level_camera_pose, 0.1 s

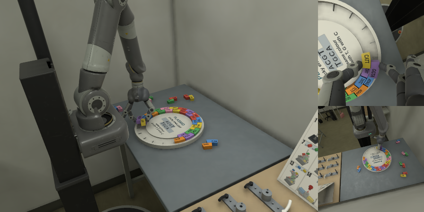R -158 650 1111, -3 99 -13, -100 -3 5, 43, tips 0 -35 176, 30 106 172, 0 32 178, -30 106 172. Base. Camera 720, -4 47 88, 100 9 0
R460662528497599487400497505043t500500500i500500500m500500500r500500500 B500500500

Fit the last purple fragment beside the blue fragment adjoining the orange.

R460663528497599486400497504029t500510497i500504497m500485496r500503498
